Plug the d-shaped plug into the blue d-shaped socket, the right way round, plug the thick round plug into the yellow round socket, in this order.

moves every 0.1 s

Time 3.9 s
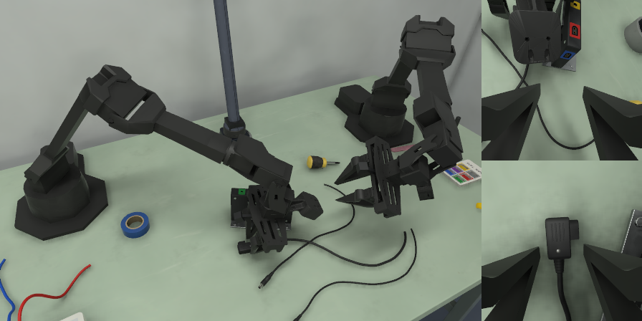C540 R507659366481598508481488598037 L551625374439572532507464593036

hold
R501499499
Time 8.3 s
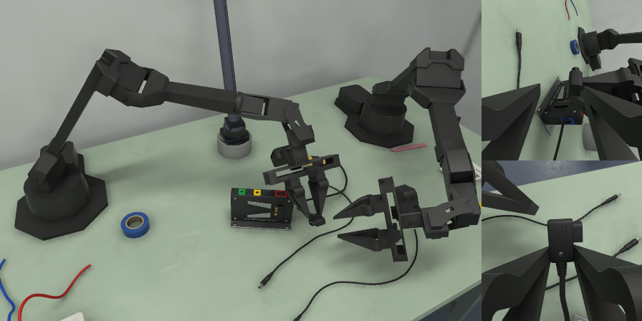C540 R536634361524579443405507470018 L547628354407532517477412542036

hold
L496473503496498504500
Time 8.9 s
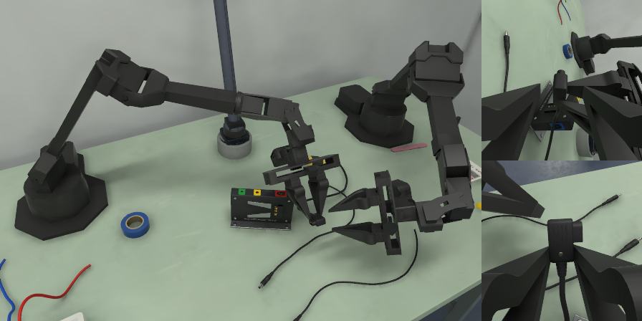C540 R536634361524579443405507469018 L544625356405527514480411541036

L482474508495499504500
L485477506
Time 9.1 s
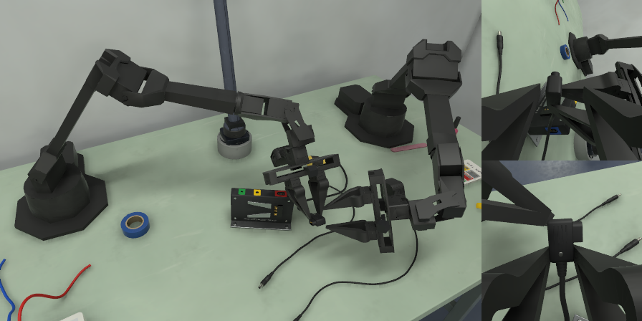C540 R536634361524579443405507469018 L542625357405526514481411540036

L487476505
L490475504
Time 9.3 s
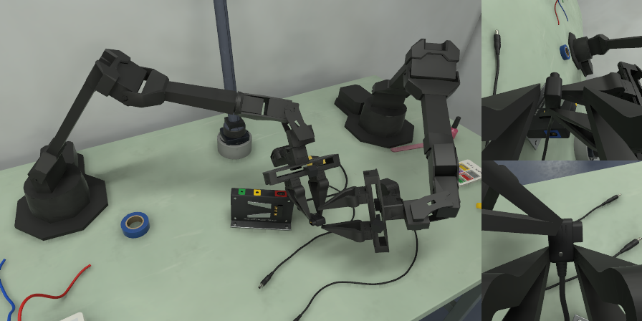C540 R536634361524579443405507469018 L540626358404526514481410540036

L492475503495500502464
hold
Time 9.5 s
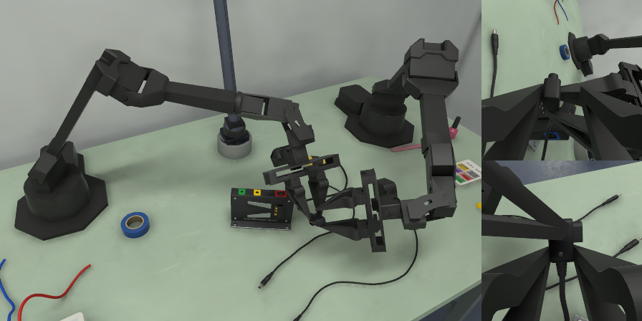C540 R536633361524579443405507469018 L539626358404526514481411540026

hold
hold
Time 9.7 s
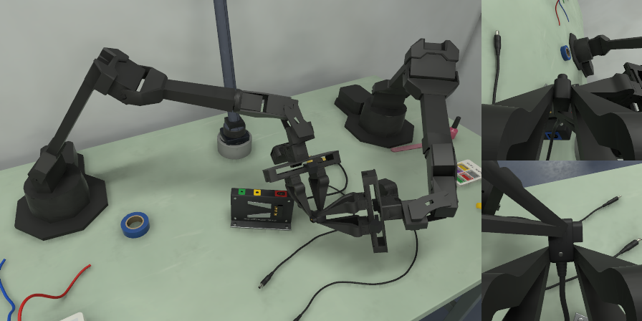C540 R536632362525579443405508469018 L540626358404527513481411540013

hold
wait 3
R501478498499500496511
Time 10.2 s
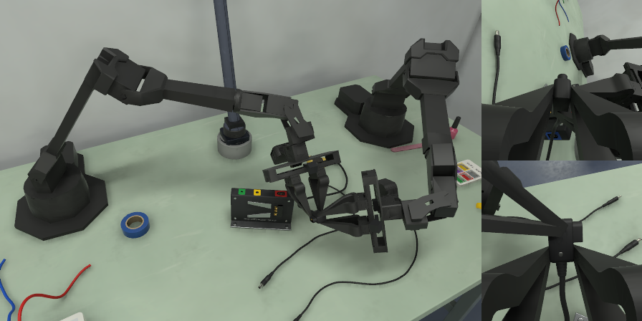C540 R536632362525579443405508469018 L540626358404527513481411540013

hold
hold
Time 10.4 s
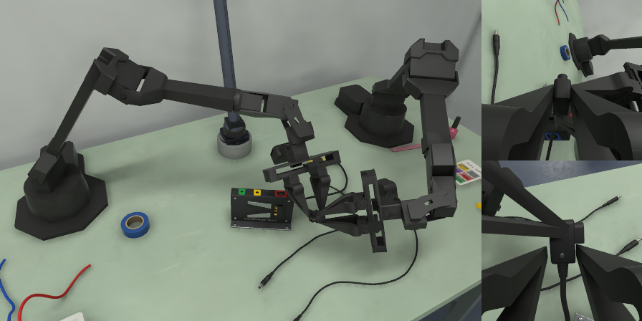C540 R536632362525579443405508469028 L539626358404526513481411540013

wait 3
R500475501
R497471505
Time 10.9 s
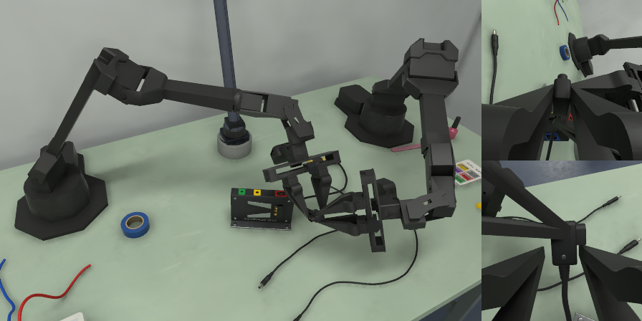C540 R536632362525579443405508469029 L539626358404526514481411540013

R495462511500500496500
R493449519500500495500 L498474502
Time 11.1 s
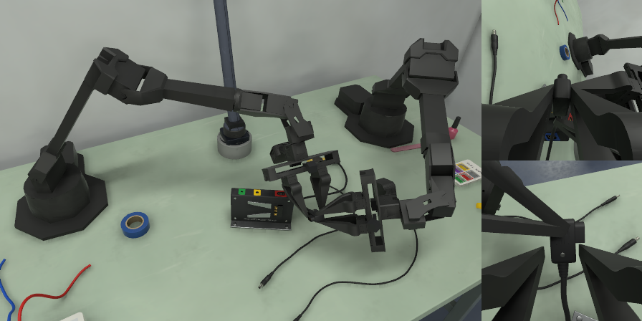C540 R535632362524579443405507469029 L539626358404526514481411540013

R491436524 L498475504493501501500
R491427526500500493500 L499478506490502501500
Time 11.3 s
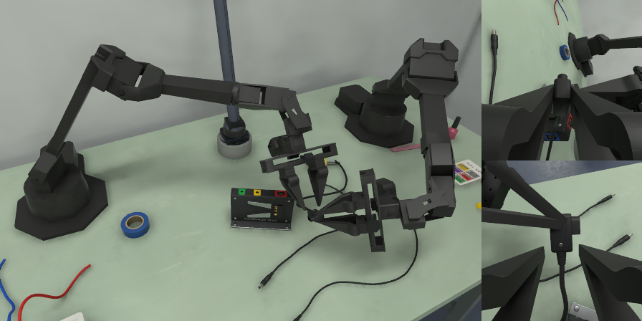C540 R534628365523579443405506470029 L539626358404526514481411541013

R492426523 L500480511485504500500
R493431518 L501482514480506499500
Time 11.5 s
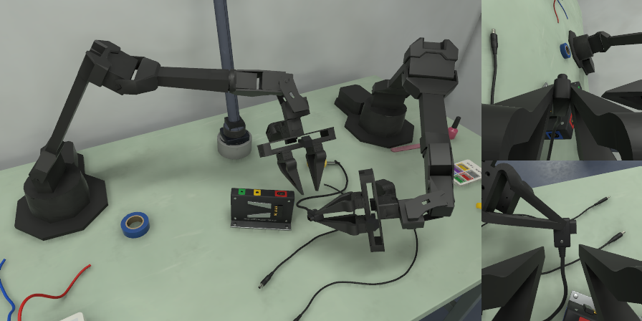C540 R533621369523579443405506470029 L539627359405527514482412545013

R495442511 L501483517476507498500
R496454506 L502483519474508498500
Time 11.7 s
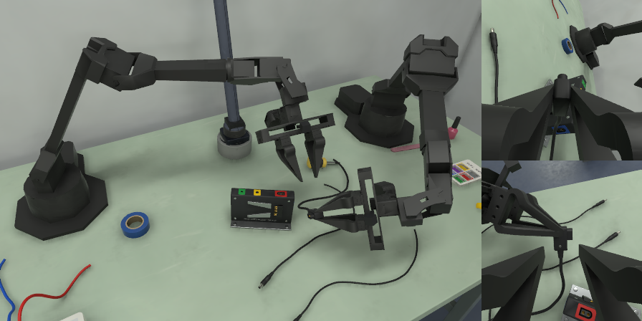C540 R532616371524579443405507470029 L539628361406530515482417554013

L502484519474509498500
L502484520474509498500
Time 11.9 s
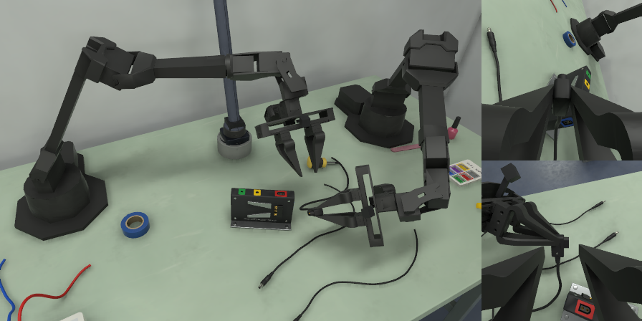C540 R532614372524579443405507470029 L540629364407533516484425564013

L501485520474509498500
L501486520473508498500
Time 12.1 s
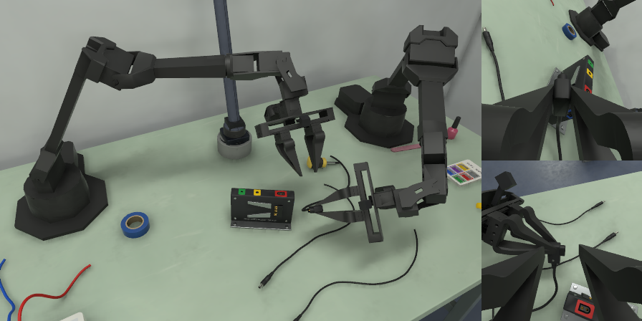C540 R532614372524579443405507470029 L540630367408537517486433573013

L501486519473508499500
L501487519474508499500
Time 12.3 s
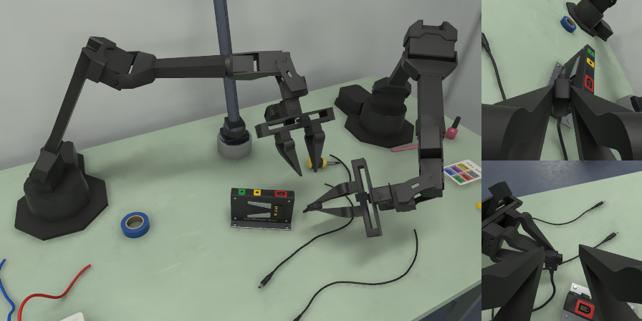C540 R532614372524579443405507470029 L540632370410540516489443581013

L502488519474509498500
L502489519474509498500
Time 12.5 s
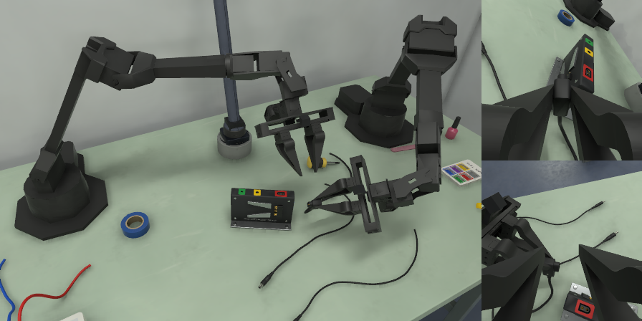C540 R532614372524579443405507470029 L541633373411543515493453588013

L502489519474509498500
L501490520474508498500
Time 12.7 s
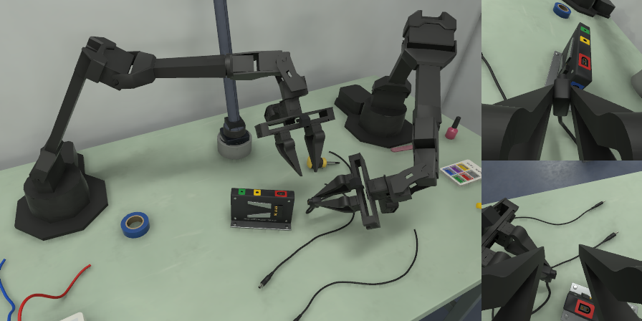C540 R532614372524579443405507470029 L541634376412546515497464593013

L501490519474508498500
L501490519475508498500
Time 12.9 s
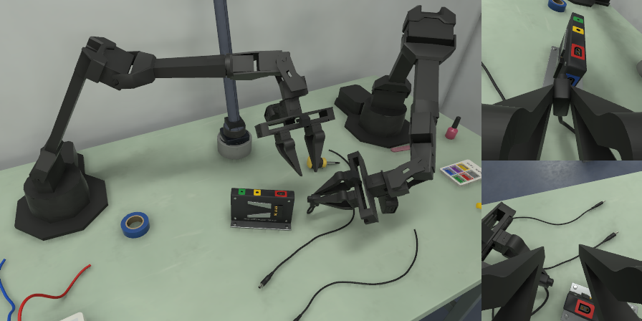C540 R532614372524579443405507470029 L542635379414549513500475597013

L501490517477508498500
L501490514479507499500
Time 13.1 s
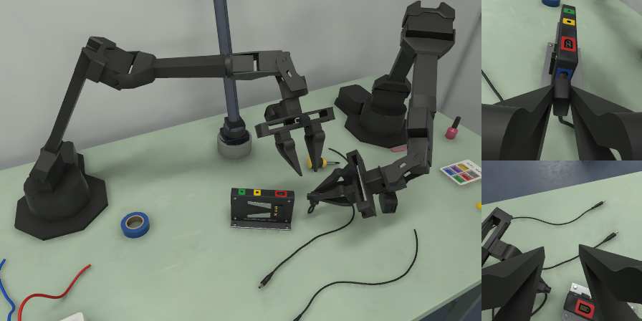C540 R532614372524579443405507470029 L542636381415551511505486599013

L500490511482505499500
L500489509486504500500
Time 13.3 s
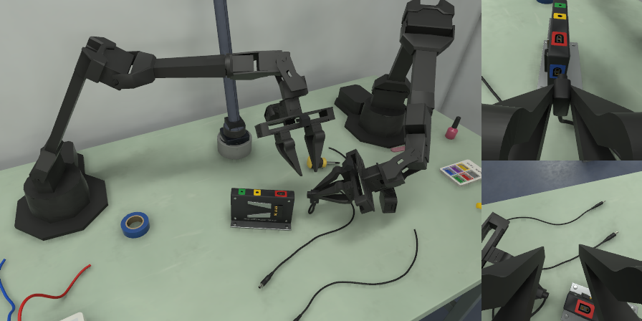C540 R532614372524579443405507470029 L542637383416553510508495600013

L499487506489502500500
hold
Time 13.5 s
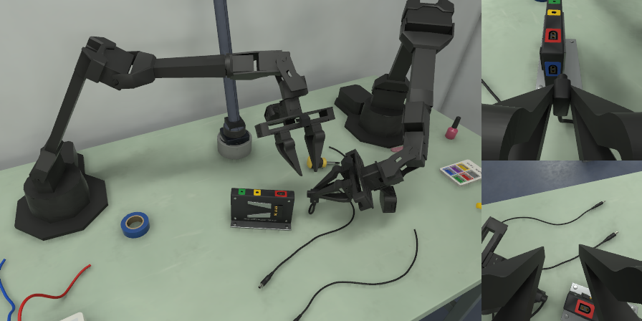C540 R532614372524579443405507470029 L543638385416554509510499600013

hold
hold
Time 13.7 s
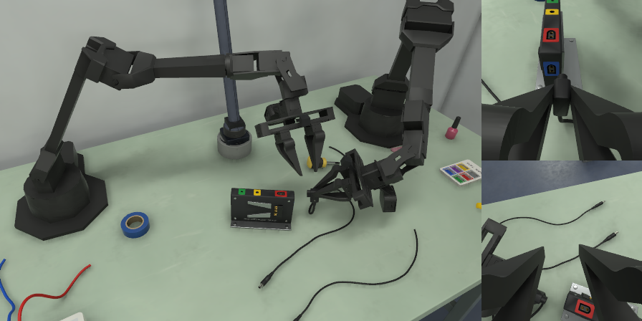C540 R532614372524579443405507470029 L542638385417555508510500600013

hold
L496495499499499503500
L494505498501498504500
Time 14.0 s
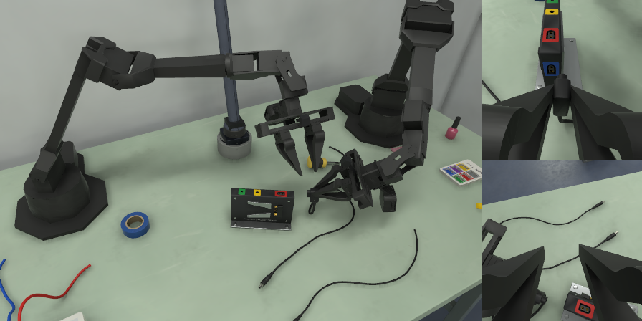C540 R532614372524579443405507470029 L542638385416554508510501600013

L492511496502497505500
L491516494503496505500
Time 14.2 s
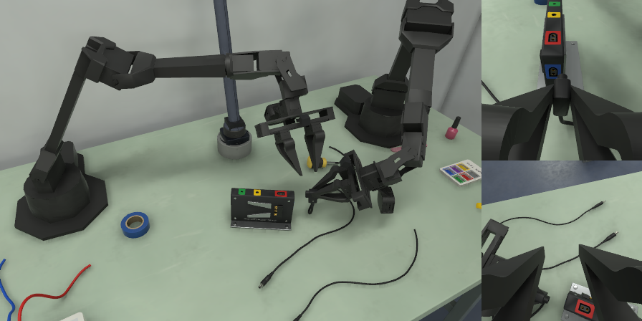C540 R532614372524579443405507470029 L541639384415552507508500600013

L490513493503496505500
L489510494502497504500
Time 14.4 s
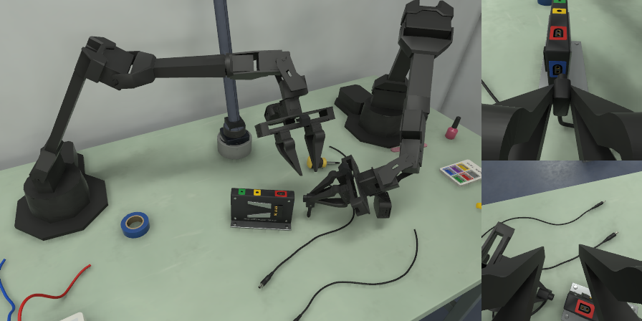C540 R532614372524579443405507470029 L540641383413550506506499600013

L489506496
L489503497500500502500
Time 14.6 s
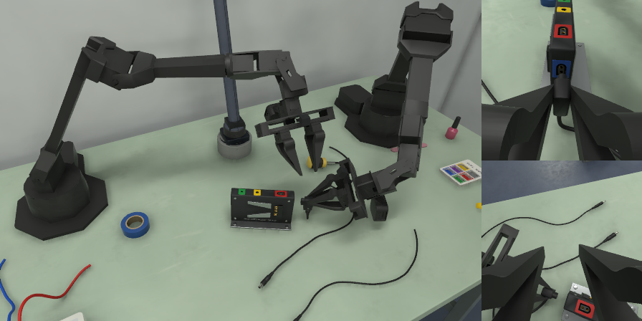C540 R532614372524579443405507470029 L539642382412548505504498600013

R498471501 L490500498
L491499498
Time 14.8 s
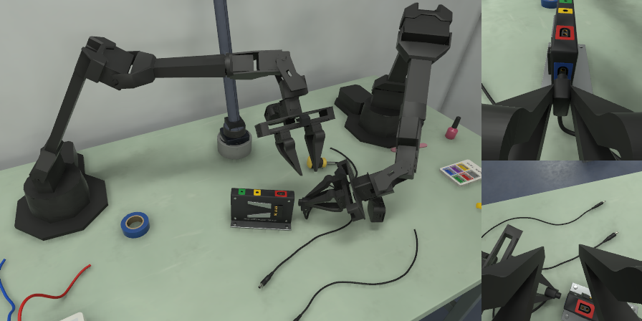C540 R532614372524579443405507470029 L538643382412547505504498600013

hold
hold
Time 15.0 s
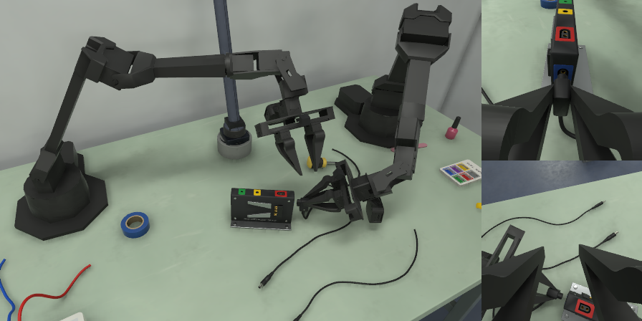C540 R532614372524579443405507470029 L537643382412547505505498600013

L496498498499500500500
hold
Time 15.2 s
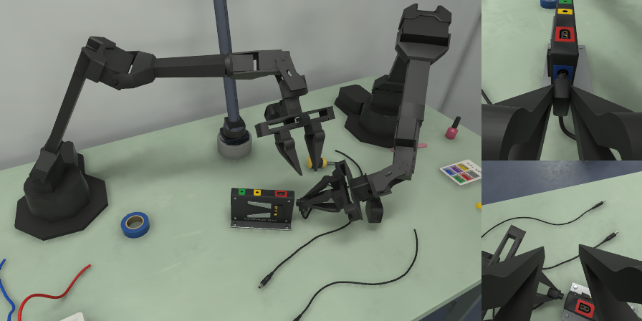C540 R532613372524579443405507470029 L537643382412547505505498600013

hold
L496495500
L495493501498500500500
hold
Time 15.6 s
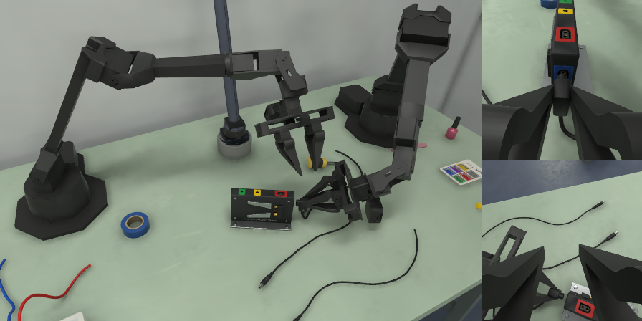C540 R532613372524579443405507470029 L537643382412547505504498600013

L494492501499500499500
L494492501499500500500
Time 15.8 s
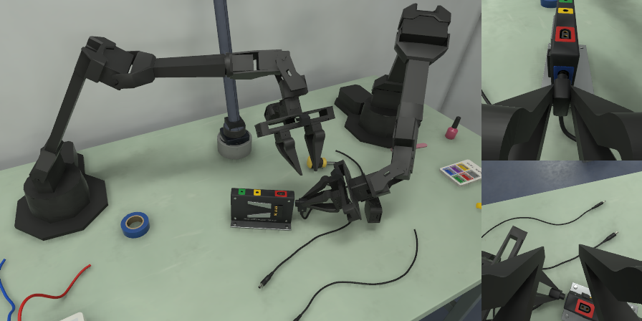C540 R532613372524579443405507470029 L536643382412548505504498600013

L493491501
L493490501
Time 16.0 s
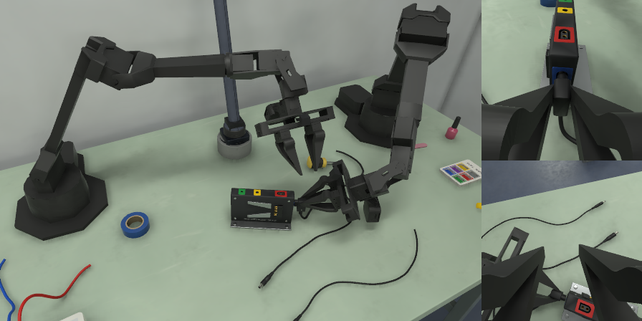C540 R532613372524579443405507470029 L536643382412548505504497600013

L491489502
L490488504498501502500
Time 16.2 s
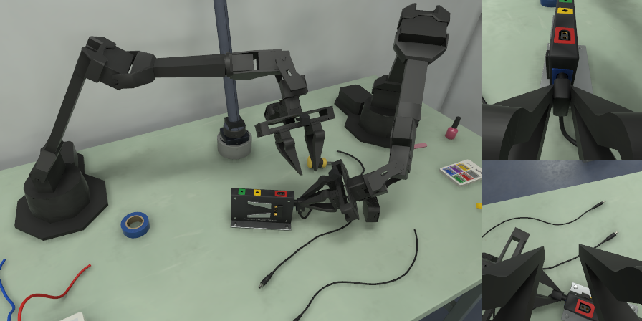C540 R532613372524579443405507470029 L535643382412548505504497600013

L488488506498502502500
L488488506
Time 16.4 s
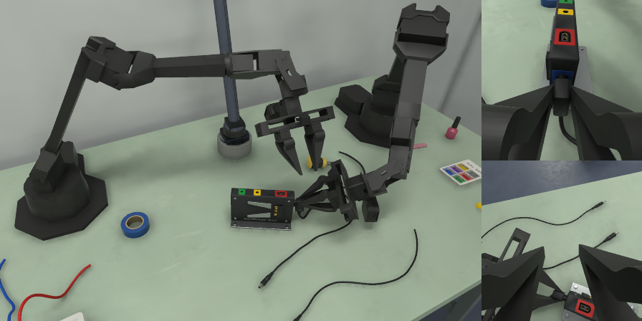C540 R532613372524579443405507470029 L535643382412548505504497600013

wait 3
L485489509498503501500
L480491511499504501500
